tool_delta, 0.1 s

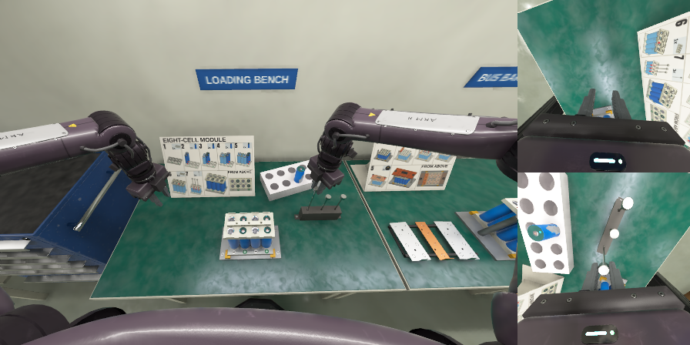R 214 514 374, 0 100 0, 47 0 -88, 19. L -335 512 329, 0 100 0, 32 0 95, 31. Base. Camera 738, 0 75 66, 100 0 0

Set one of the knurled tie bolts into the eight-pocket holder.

R500500466500500470481 L500500500500500500500 B500500500
